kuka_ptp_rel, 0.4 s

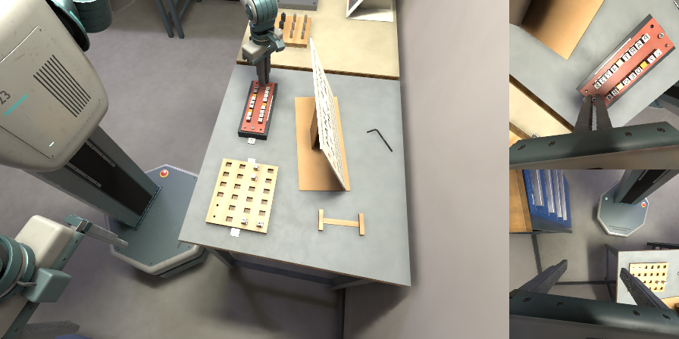R joints 101 57 -77 138 -69 101 -97, 393 -260 1074, 0 0 -100, 0 100 0, 128. L joints 66 83 -80 125 80 -80 -165, 416 466 851, 0 0 -100, -45 -89 0, 8. Torso joints 688. Base. Camera 677 -181 1540, -21 40 -89, 93 37 -5

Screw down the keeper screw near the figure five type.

L: PTP_REL {A1 -0.03, A2 -0.01, A3 0.03, A4 -0.05, A5 0.07, A6 -0.02, A7 -0.07}
L: GRIP(23.4)
